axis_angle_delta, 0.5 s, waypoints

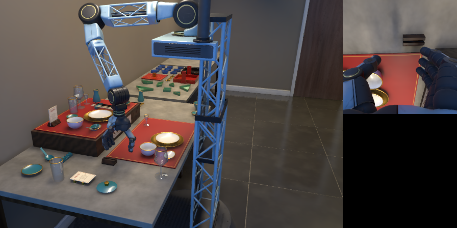R 328 296 90, 2 0 -100, 100 -8 2, 99, tips 0 -62 176, 30 59 178, 0 61 178, -30 59 178. Base. Camera -301 1575 826, 25 -90 -37, -96 -27 2

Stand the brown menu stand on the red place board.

position: 4.3 4.0 -0.9; rotation: 0.06 0.03 1.00 5.3; gripper: 9.9; thumb: 0.0 -0.1 0.0; index: 0.0 0.1 0.0; middle: 0.0 0.0 0.0; ring: 0.0 0.1 0.0
base: 0.0 0.0 0.0
